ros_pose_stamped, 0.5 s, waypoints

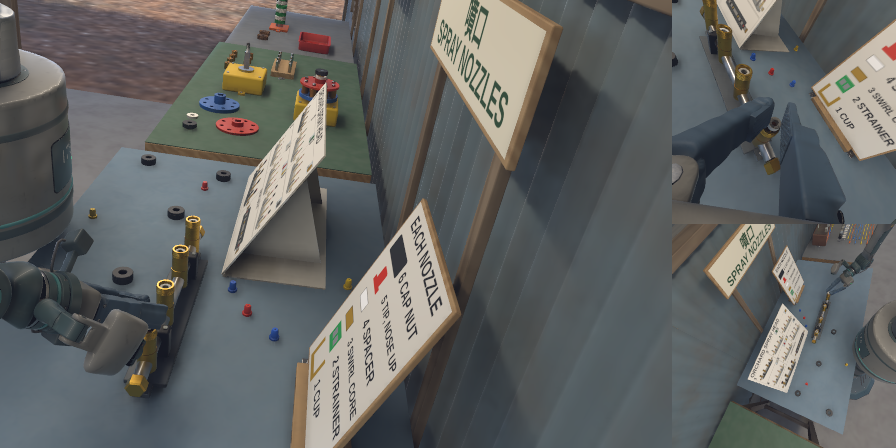R 315 -385 941, 73 44 -51, 59 -79 17, 14. Base. Camera 317 -1025 1460, 29 83 -48, 96 -24 16
pose: {position: {x: 0.3154, y: -0.3848, z: 0.9413}, orientation: {x: -0.812, y: -0.313, z: -0.485, w: 0.085}}
gripper: {position: 0.0143}
base: {forward: 0.0000, left: 0.0000, turn_left: 0.000}

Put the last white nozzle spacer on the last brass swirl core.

pose: {position: {x: 0.3152, y: -0.3845, z: 0.9343}, orientation: {x: -0.813, y: -0.313, z: -0.484, w: 0.085}}
gripper: {position: 0.0095}
